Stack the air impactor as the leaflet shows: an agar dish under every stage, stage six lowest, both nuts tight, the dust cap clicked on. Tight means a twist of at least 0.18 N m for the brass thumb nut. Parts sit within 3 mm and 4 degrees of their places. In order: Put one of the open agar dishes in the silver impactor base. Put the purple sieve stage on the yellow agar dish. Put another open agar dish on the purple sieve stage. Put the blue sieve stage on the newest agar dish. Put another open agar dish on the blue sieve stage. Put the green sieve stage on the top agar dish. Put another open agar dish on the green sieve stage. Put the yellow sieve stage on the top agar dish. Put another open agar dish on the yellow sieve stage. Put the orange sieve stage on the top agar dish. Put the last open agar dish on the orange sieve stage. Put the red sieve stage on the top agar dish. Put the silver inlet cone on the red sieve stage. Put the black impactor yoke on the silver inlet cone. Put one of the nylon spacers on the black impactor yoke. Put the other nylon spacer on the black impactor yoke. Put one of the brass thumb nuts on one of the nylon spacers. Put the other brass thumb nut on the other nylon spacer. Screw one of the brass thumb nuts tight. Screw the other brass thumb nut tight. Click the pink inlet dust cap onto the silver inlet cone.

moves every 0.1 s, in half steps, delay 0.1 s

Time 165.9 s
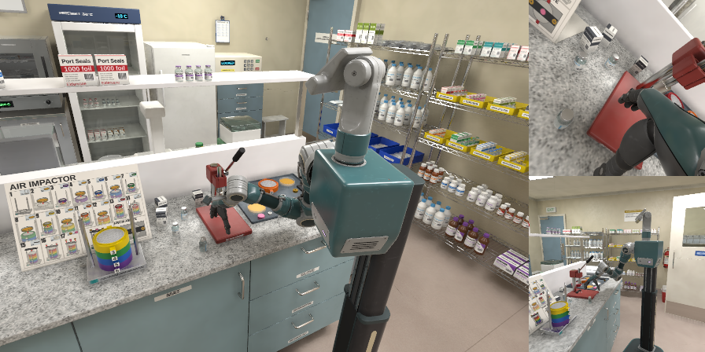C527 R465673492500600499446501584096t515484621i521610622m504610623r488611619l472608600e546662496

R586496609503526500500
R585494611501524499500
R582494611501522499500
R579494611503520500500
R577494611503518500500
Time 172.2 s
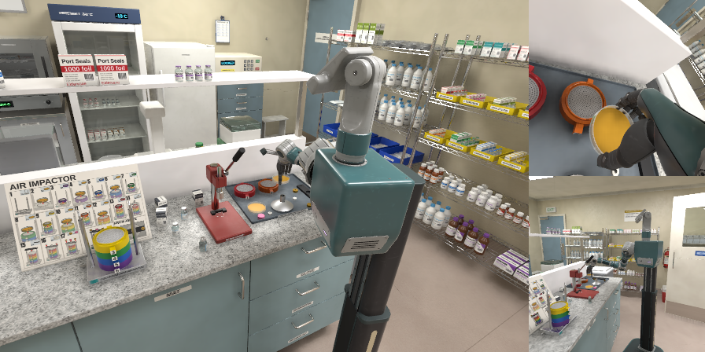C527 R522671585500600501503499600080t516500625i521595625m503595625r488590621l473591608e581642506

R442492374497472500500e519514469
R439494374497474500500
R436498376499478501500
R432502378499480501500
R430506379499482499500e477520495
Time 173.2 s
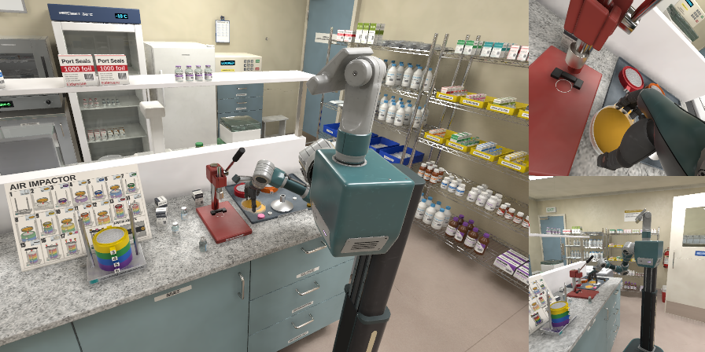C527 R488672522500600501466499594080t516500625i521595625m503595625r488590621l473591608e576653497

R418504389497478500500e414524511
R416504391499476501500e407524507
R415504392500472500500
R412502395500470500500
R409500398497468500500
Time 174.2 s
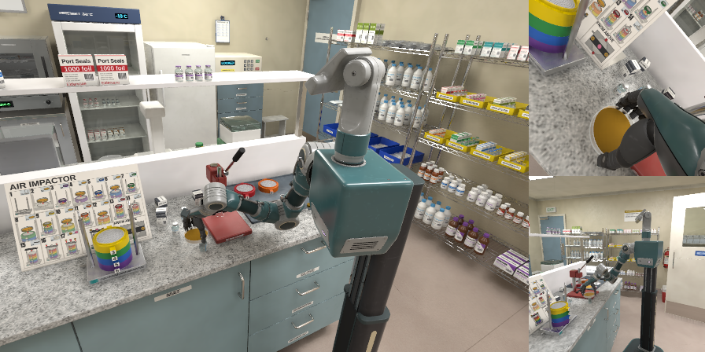C527 R440672468500600501425500566080t516500625i521595625m503595625r488590621l473591608e524663491

R411470402497486500500e397486434
R412464401499490501500
R417458402499498501500
R417452405499504501500
R415446409499508501500
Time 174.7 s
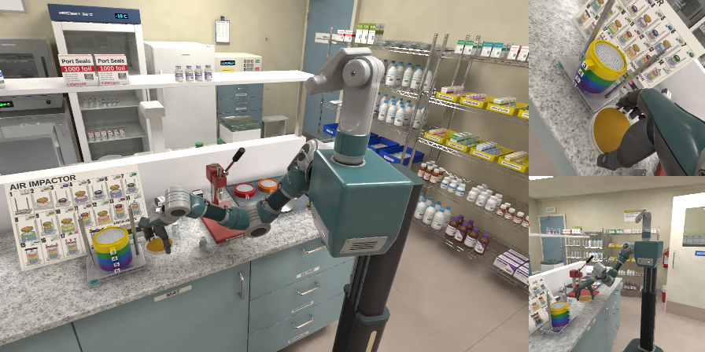C527 R416663442501600500420500560080t516500625i521595625m503595625r488590621l473591608e497658472

R413442421500512503500t499514501i499490501m501494500
R412448445500512503500
R409456476499510501500
R414472522499506501500
R425488563499504501500e464452520
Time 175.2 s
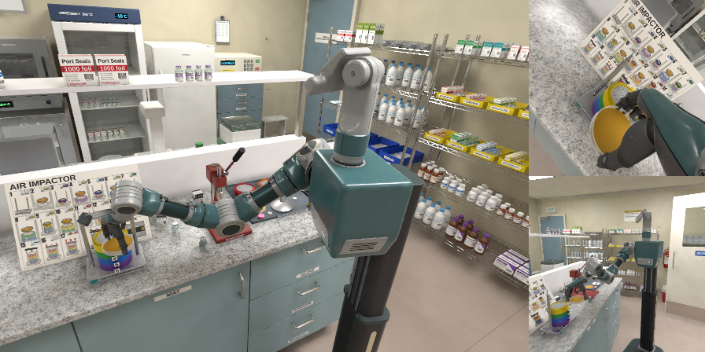C527 R392650428501600500426500567080t515500625i521595626m504595625r488590621l473591608e475642452

R439504586
R452512584
R466518567
R477522550
R488522530
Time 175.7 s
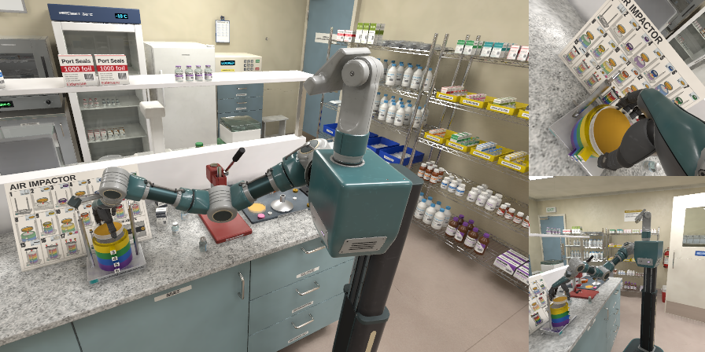C527 R377652448501600500426500568080t515500625i521595626m504595625r488590621l473591608e470633458

R495518514t501514501i499491501
R501510504
hold
hold
hold
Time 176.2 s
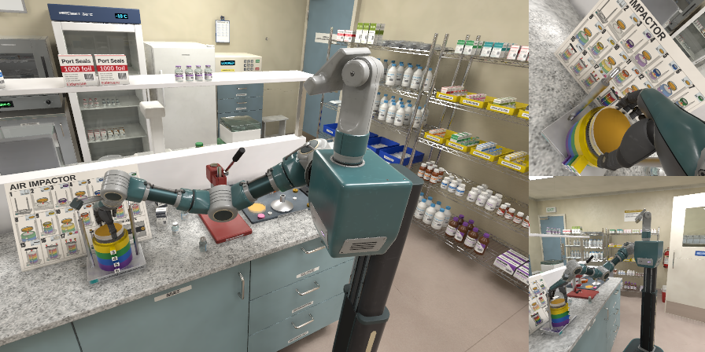C527 R376656451500600500426500568080t515500625i521595626m504595625r488590621l473591608e470634460

hold
hold
R504498499
R506498500
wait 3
R503500497
R503504497t502514501
R503506497
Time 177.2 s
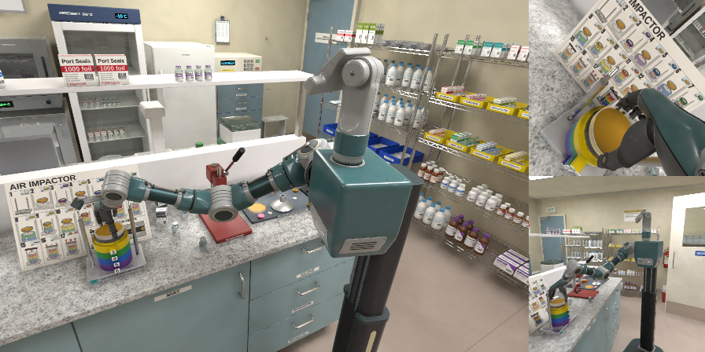C527 R376656451500600500426500568080t515500625i521595626m504595625r488590621l473591608e470634460

R503508497
R503508497
R503508497
R503506497
R504506499
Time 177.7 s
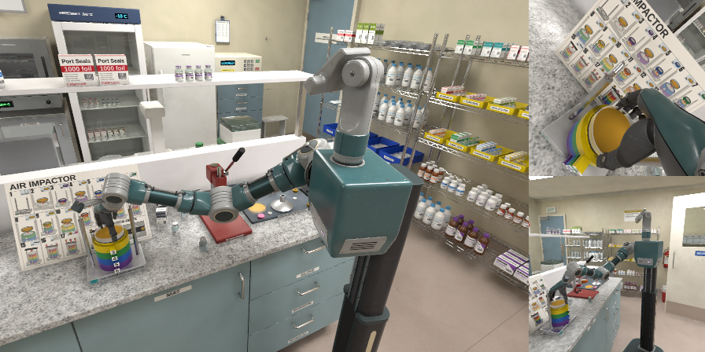C527 R376659451500600500426500568080t516500625i521595626m504595625r488590621l473591608e471635460

R503506500t499514501
R503506500
R503506500
R504496499
hold
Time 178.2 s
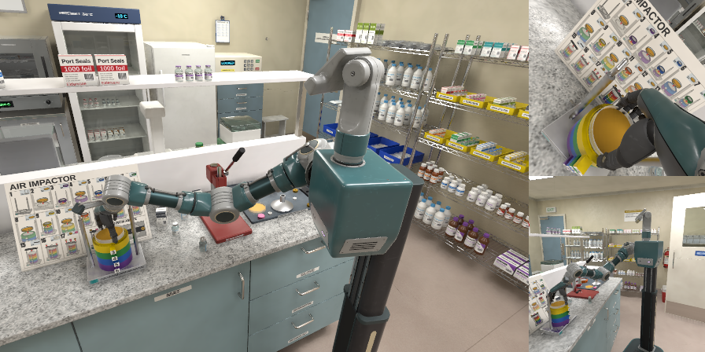C527 R376660451500600500426500568080t516500625i521595626m504595625r488590621l473591608e471635460

R503498497
hold
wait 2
Rt500507500i500496500m500497500
Rt501500500i500499500m500499500
Rt500499500i500501500m500501500r500501500l500501500
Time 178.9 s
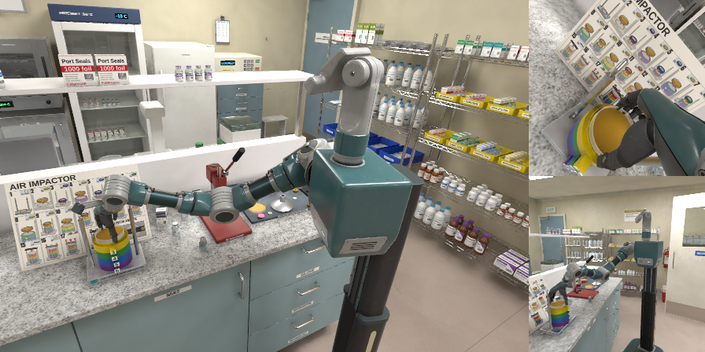C527 R376659451500600500426500568080t516499625i521595626m504595625r488590621l473591608e471635460

Rt500499500i500502500m500502500r500502500l500502500
R503498500t500499500i500502500m500503500r500503500l500502499
Rt500498500i500503500m500503500r500504500l500503499
Rt499492499i500505500m500509500r500509500l500508496
Rt499486495i500513496m500514497r500519497l500514493
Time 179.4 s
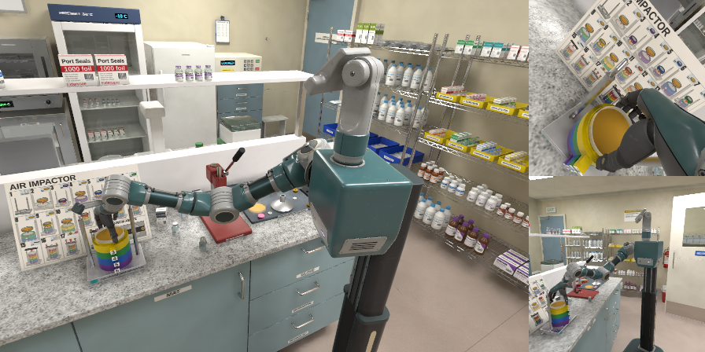C527 R376659451500600500426500568088t516496625i521599625m504598625r488594621l473593608e471635460

Rt500484493i500517492m500515494r500517496l500517490
Rt502481490i500519489m500514492r500522490l499518487
Rt499483489i500516489m500512492r500514492l498516486
Rt498490493i500511492m500511492l498511490
Rt499496496m500508494r500506495
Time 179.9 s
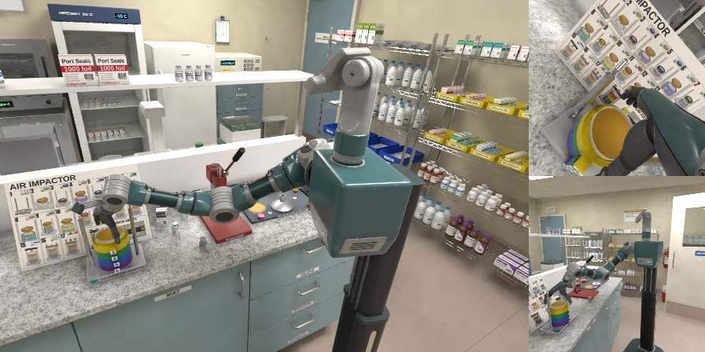C527 R376659451500600500426500568096t516470613i521622613m504620616r488622612l472616593e471635460

Rt500499499
Rl499502498
Rt500499499
R503490497
R504478496
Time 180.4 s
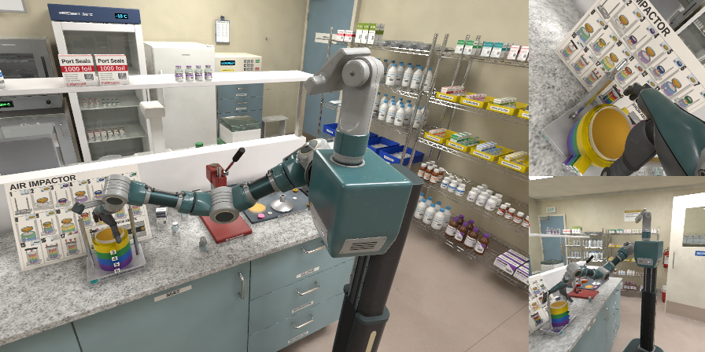C527 R376659451500600500426500568096t515467610i521626610m504626611r488626608l470622587e471635460

R514460480
R526446456
R543448427
R558464403
R572486403501496499500
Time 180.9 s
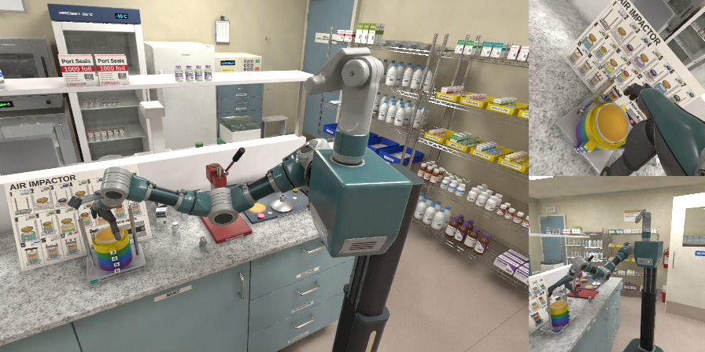C527 R384648437500600500426500568096t515467610i521626610m504626611r488626608l470622587e471636454

R584500425501488499500
R594514469499478499500
R604524520499466499500e560568567
R606532561499462499500e574566599
R602536585500464497500
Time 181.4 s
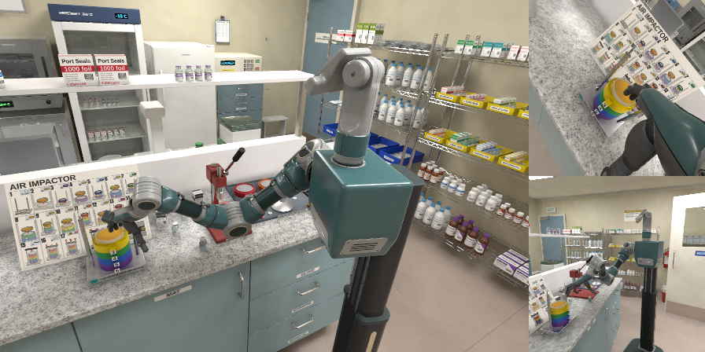C527 R406651431499600500415499552096t515467610i521626610m504626611r488626608l470622587e480647457

R598536592500474497500
R596536593500486497500
R595536592499502499500
R595536592500516500500
R596538591501530499500
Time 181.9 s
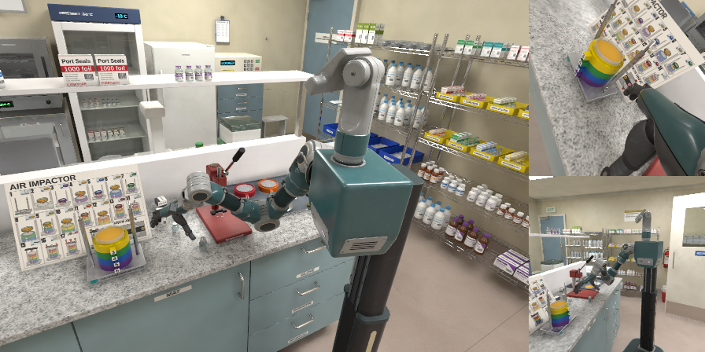C527 R431661455500600499409500541096t515467610i521626610m504626611r488626608l470622587e506660483

R598538592503542497500
R596536593501548499500
R593532596501550499500e606502528
R592526601500548497500e604494525
R588522605501544499500
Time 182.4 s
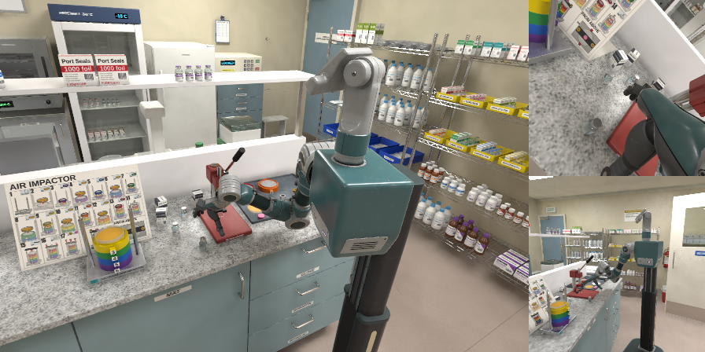C527 R458670483500600499434501575096t515467610i521626610m504626611r488626608l470622587e541663495

R586518606501540499500
R585512611501536499500
R581508612501532499500
R578504615501526499500
R574502616501520499500e578470503
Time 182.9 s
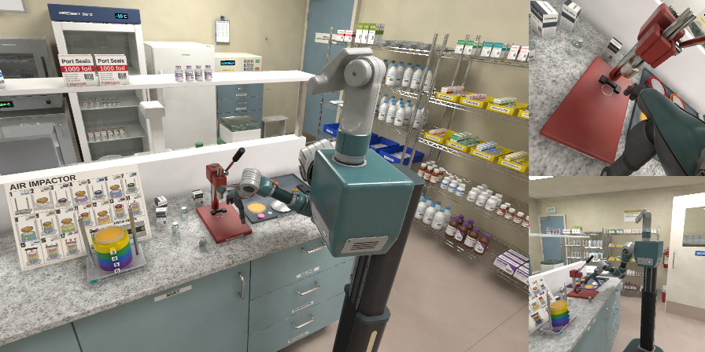C527 R480673512500600498459502591096t515467610i521626610m504626611r488626608l470622587e566659495

R570500618503514500500e569468506
R565498619e561466506
R560498622500498500500e551466511
R553496624500490500500e541462518
R546496625501482501500e534458525
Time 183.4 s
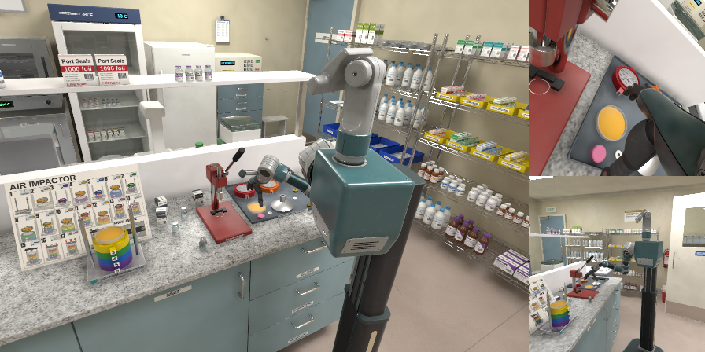C527 R496673545501600497462503592096t515467610i521626610m504626611r488626608l470622587e582649498

R540496628503472500500
R536496630503464500500
R530498630501460501500
R529502628501456501500
R524510618501458501500
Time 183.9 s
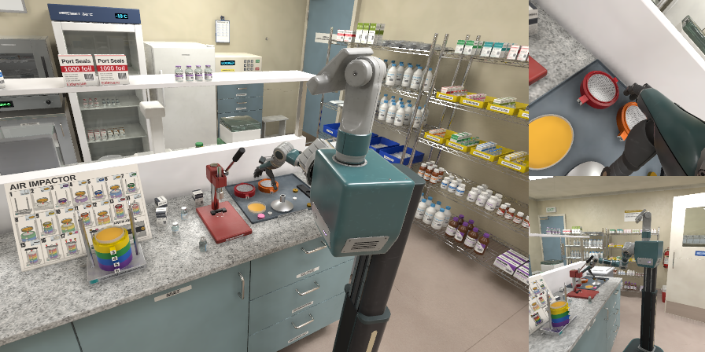C527 R506673579502600498434503575096t515467610i521626610m504626611r488626608l470622587e585636510

R521518604503462503500
R514528580504470501500
R509538554503478500500
R505538530501488499500
R502530513
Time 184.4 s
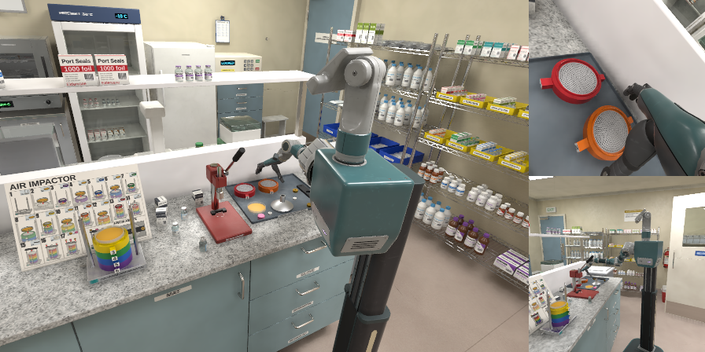C527 R510680600501600499417502556096t515467610i521626610m504626611r488626608l470622587e576631519

R500518500500498500500
hold
hold
hold
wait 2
R494500497
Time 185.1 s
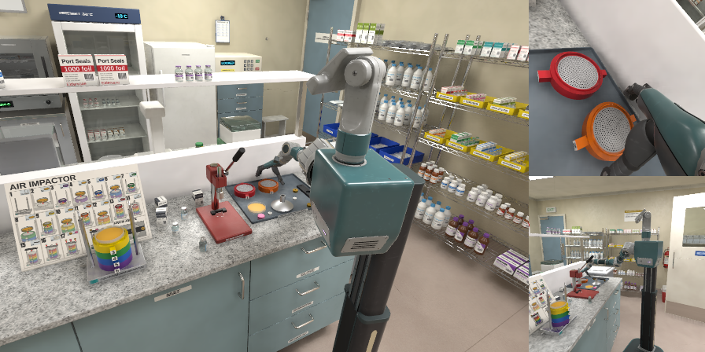C527 R510683600501600499417502556096t515467610i521626610m504626611r488626608l470622587e575632519

R493500496
hold
hold
hold
R500508497
R500520494
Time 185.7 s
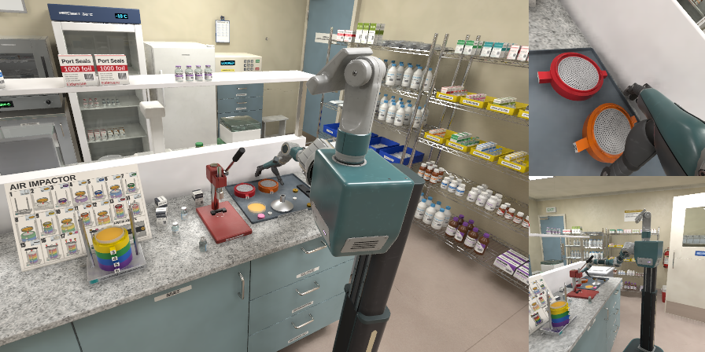C527 R509683600501600499417502556096t515467610i521626610m504626611r488626608l470622587e574632519

R500532494501498499500
R501536496
R500530497
R499518496
R499508496
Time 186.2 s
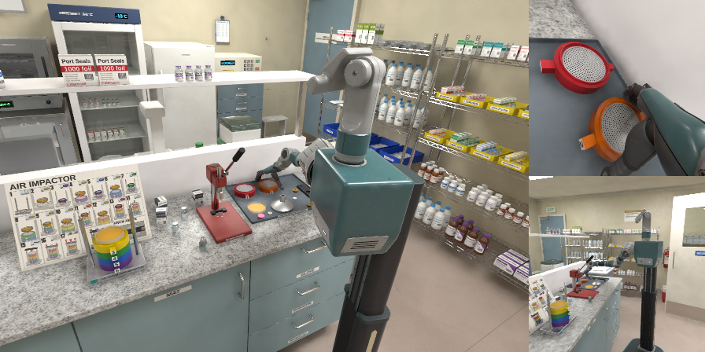C527 R510691600502600499416502555096t515467610i521626610m504626611r488626608l470622587e572635518

hold
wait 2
Rt502503503i501498502m500499502r499499502
Rt503508506i502497502m500498502r498495503
Ri502495503m499496502r497495503
Rt502507505i503495503m498498502r497495503
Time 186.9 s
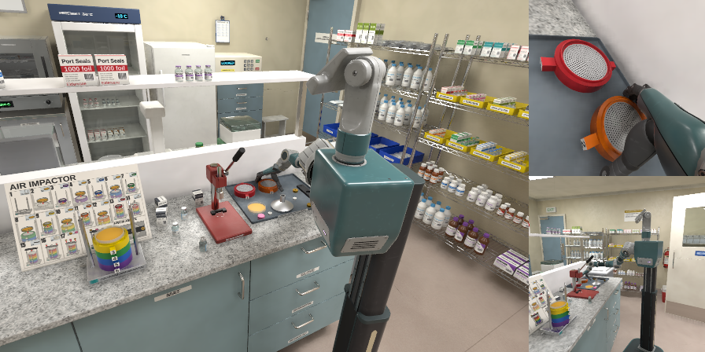C527 R509692599502600499416502555096t517470613i522625612m504625613r487625610l470622587e572635518

Rt503511506i503495503m498495502r497495502
Rt503511506i503495503m500495502r497495502
Rt502511505i503495502m502495502r497495502
Rt500512504i503495502m502495501r497495502
Rt497512504i502495502m501495501r498495502
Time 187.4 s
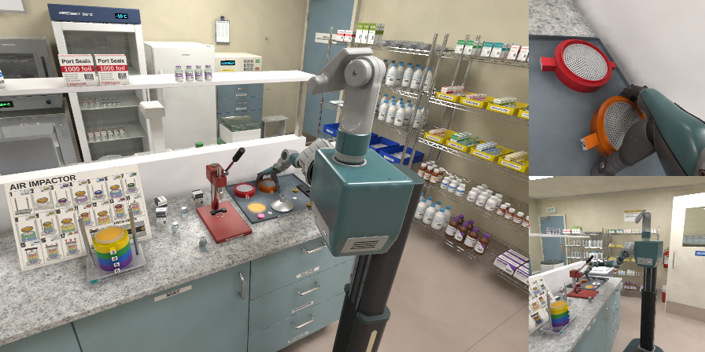C527 R509692599502600499416502555096t521485621i526617616m503619616r482617613l470622587e572635518

Rt497512503i502495502m501495501r498495502
Rt498513503i502495502m501495502r499495502
Rt495513502i501495502m501495501r499495502
Rt493513501i501495501m501495501r500495501
Rt493513501i500495502r499495501
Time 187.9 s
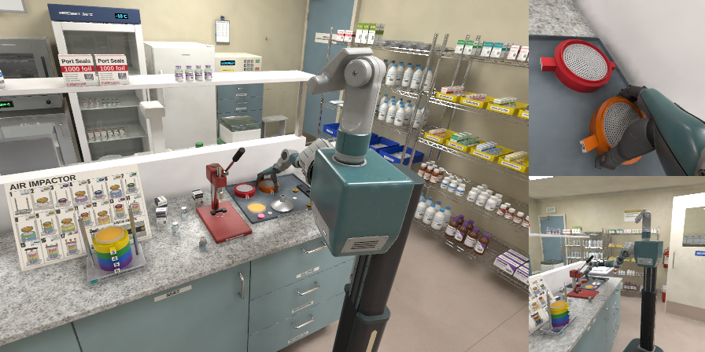C527 R510692599502600499416502555096t516498625i530611619m504616616r481611616l469622588e572635518

Rt494513501m501496501
Rt498511501r499494502
Rt501511502
R500498497500500500500
R500496497
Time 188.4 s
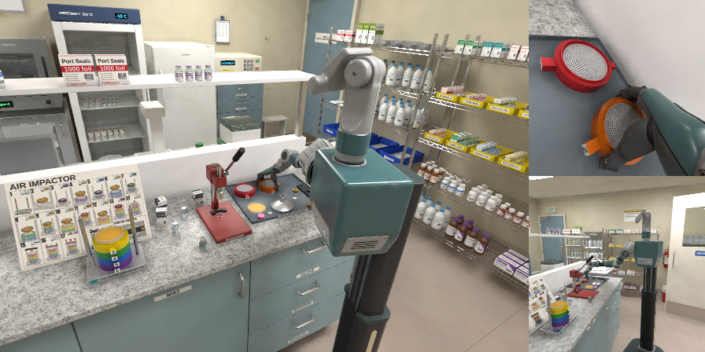C527 R509692599502600499416502555096t512499625i530609619m505616616r480611616l469622588e572636518

hold
R497494497
R497490497
R497488497
R500486497
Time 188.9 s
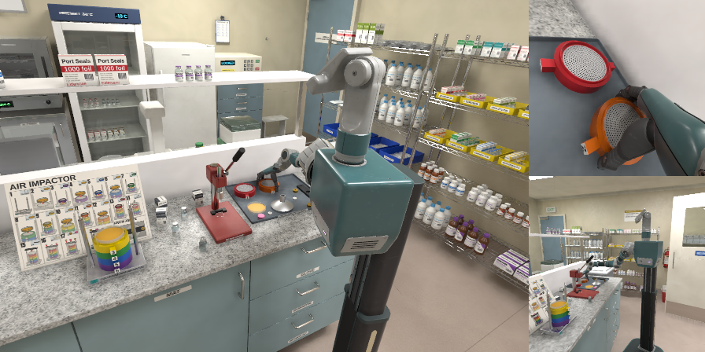C527 R509691600502600499416502555096t514498625i530610619m505616616r480611616l469622588e572635518

R499478496
R498466493500498500500
R494446475500492500500
R491428452500482500500
R485426418500470500500
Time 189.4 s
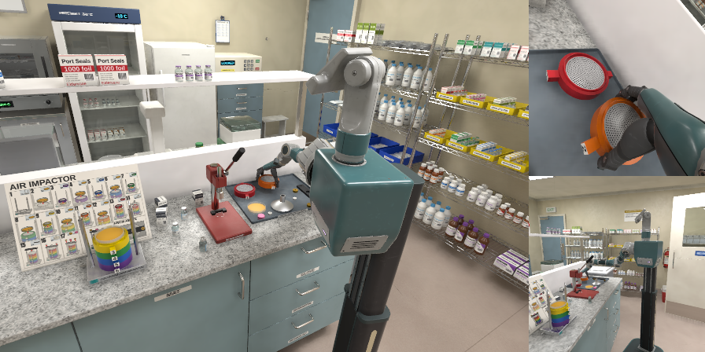C527 R509682596502600499414502551096t514498625i530610619m505616616r480611616l469622588e575633518

R479436390500460500500e529514473
R476454373499456501500e524524467
R471468369499454501500
R470482365499456499500
R467490362499460499500
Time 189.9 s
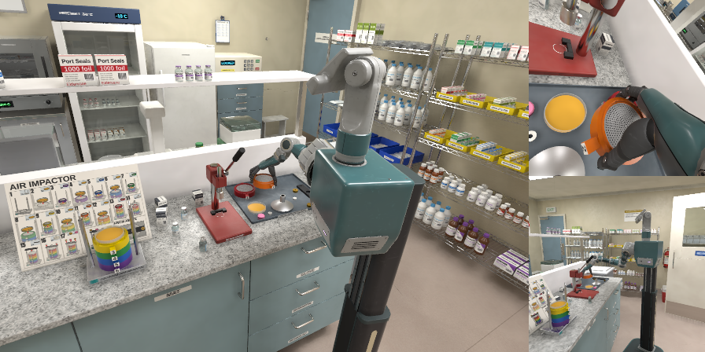C527 R503669567502600501401501517096t514498625i530610619m505616616r480611616l469622588e585635510

R465496363497466500500
R463502363497468500500
R460508363499472501500
R456512365499478501500
R449510369499482501500
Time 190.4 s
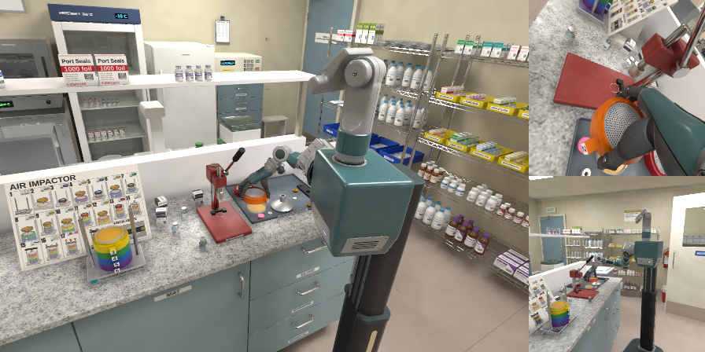C527 R493670527502600501401502486096t514498625i530610619m505616616r480611616l469622588e590639502

R439506374497486500500
R428502379499490499500
R419500385
R412496390e414522537
R408492394499502501500e396520538
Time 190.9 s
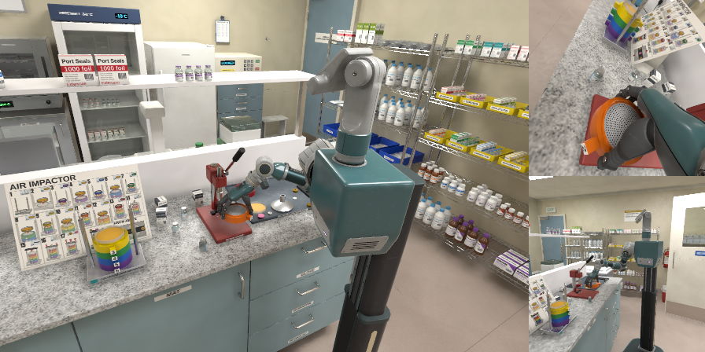C527 R474671496503600501402503479096t514498625i530610619m505616616r480611616l469622588e574645508

R402488400499506501500e377524529
R400486402501508501500e363530512
R400484402501510501500
R402482402499514501500
R405476402499516501500
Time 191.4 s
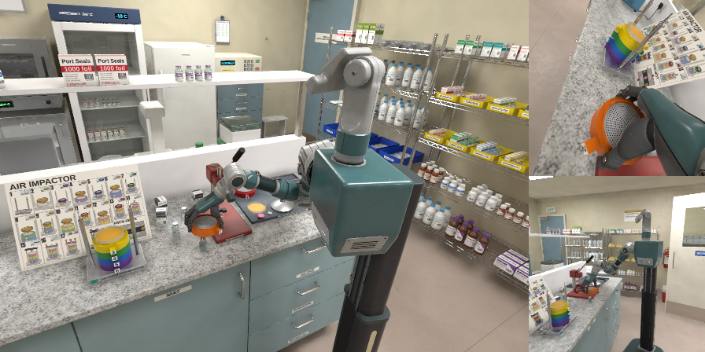C527 R448668471502600501401502488096t514498625i530610619m505616616r480611616l469622588e537652510

R407472401499518501500e359526430
R408468400500520503500e364522410
R409464398501522501500
R414460399501524501500
R414458399500526503500
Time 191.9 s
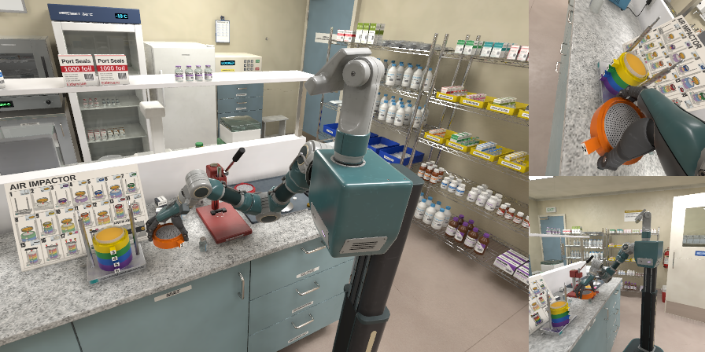C527 R425661448503600500400503505096t514498625i530610619m505616616r480611616l469622588e507656492

R412456404500528503500
R408454411500528503500
R404458432501528501500
R400464459501526501500
R408476506499518501500
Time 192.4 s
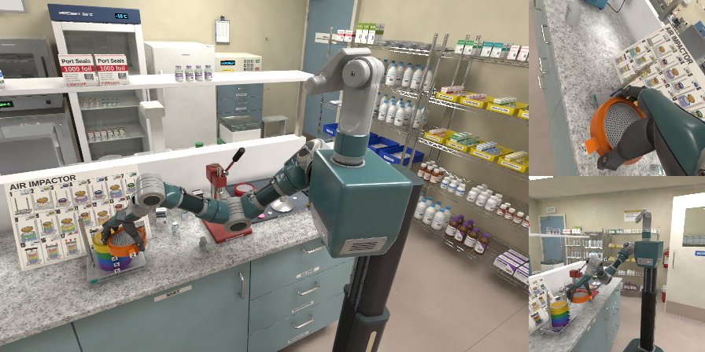C527 R399650426503600500405502531096t514498625i530610619m505616616r480611616l469622588e481647464

R420488551499510501500
R436502580
R449510587500502503500
R461518574
R471520556
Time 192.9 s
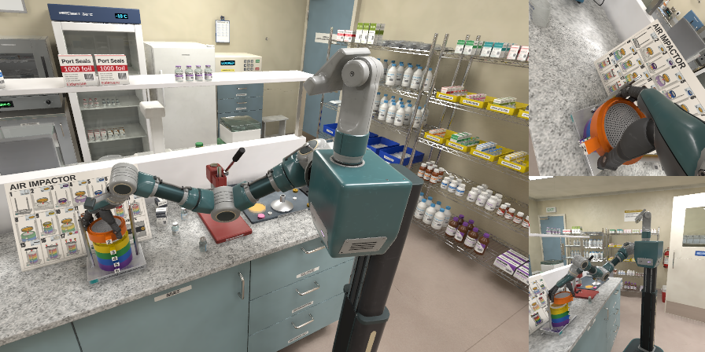C527 R381650441503600500407502538096t514498625i530609619m505616616r480611616l469622588e472636462

R485520533
R495518517
R500510506t499510501
hold
hold
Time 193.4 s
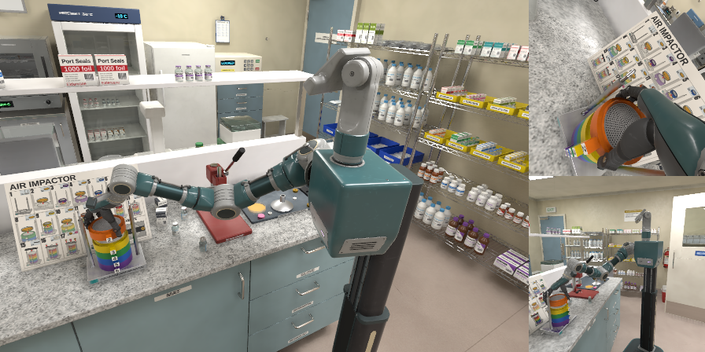C527 R377654448502600500407502538096t514498625i530609619m505615617r480610616l469622588e472636466

hold
hold
R506496500
R508496500
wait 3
R503498497
R503502497
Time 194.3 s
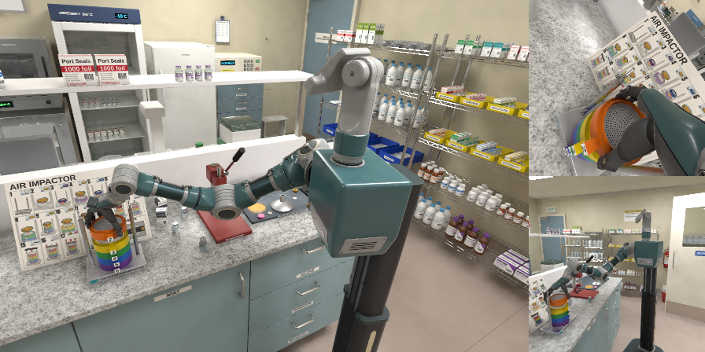C527 R378654448502600500407502538096t514498625i530609619m505615617r480610616l469622588e473636466

R501506499501500501500
R503508500
R504508499503498500500
R504506499
R501506499
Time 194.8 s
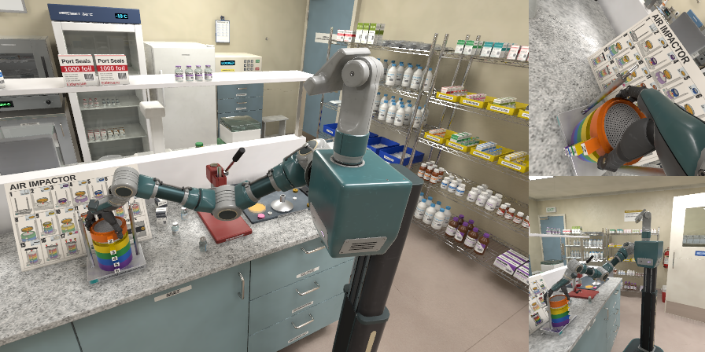C527 R378657448502600501407501537096t514498625i530609619m505615617r480610616l469622588e473637466

R501506499
R503506497
R504504499
R504504499
R504504499
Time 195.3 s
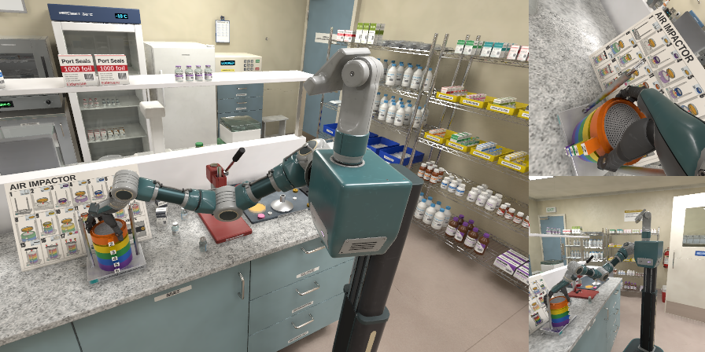C527 R377659448502600501407501537096t514498625i530609619m505615617r480610616l469622588e474638466

R503506497
R503506497
R503506497
hold
hold
